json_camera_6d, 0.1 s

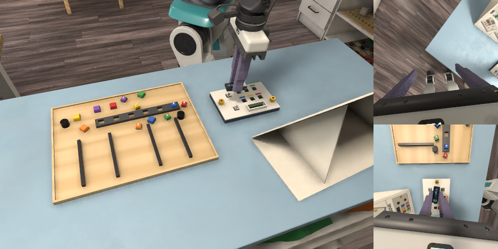R 131 -109 706, -3 65 76, -17 -75 64, 19. L 510 -468 840, -3 65 76, -41 68 -60, 128. Base. Camera 552, 3 -65 -76
{"right": {"position": [0.131, -0.109, 0.706], "rotation": [-0.986, 0.104, -0.133, -0.165, -0.753, 0.637], "gripper": 0.019}, "left": {"position": [0.510, -0.468, 0.840], "rotation": [0.910, 0.331, -0.249, -0.413, 0.684, -0.601], "gripper": 0.128}, "base": [0.000, 0.000, 0.000]}

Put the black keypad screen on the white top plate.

{"right": {"position": [0.176, -0.098, 0.703], "rotation": [-0.961, 0.193, -0.199, -0.276, -0.733, 0.621], "gripper": 0.000}, "left": {"position": [0.510, -0.468, 0.840], "rotation": [0.910, 0.331, -0.249, -0.413, 0.684, -0.602], "gripper": 0.128}, "base": [0.000, 0.000, 0.000]}
